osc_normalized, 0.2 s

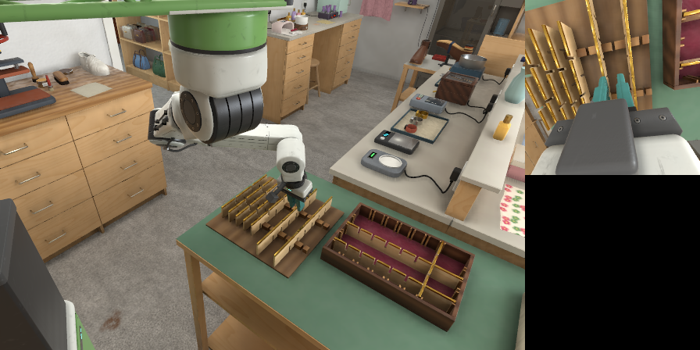R 632 159 934, 29 14 -95, 43 -90 0, 18. Base. Camera 151 -481 1616, 39 71 -59, 89 -45 4

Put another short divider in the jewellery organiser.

[-0.168, 0.238, -0.045, 0.028, -0.072, 0.000, 0.62, 0.000, 0.000, 0.000]
